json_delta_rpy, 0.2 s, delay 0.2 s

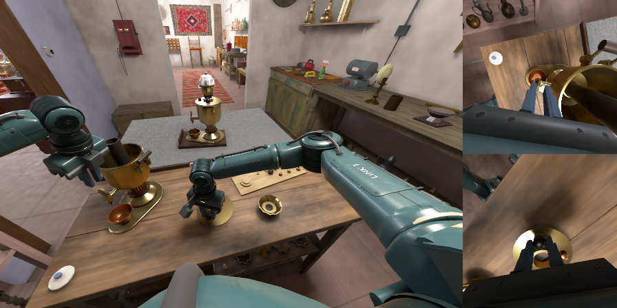R 424 -14 42, 0 0 -100, 50 86 0, 25. L 501 292 219, 11 22 -97, 90 -43 0, 15. Base. Head -14 38. Camera 113 -20 550, 76 -19 -62, -24 -97 0

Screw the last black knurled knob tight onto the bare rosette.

{"right": {"position": {"x": 0.4, "y": -0.2, "z": 9.1}, "grip": 0.33}}
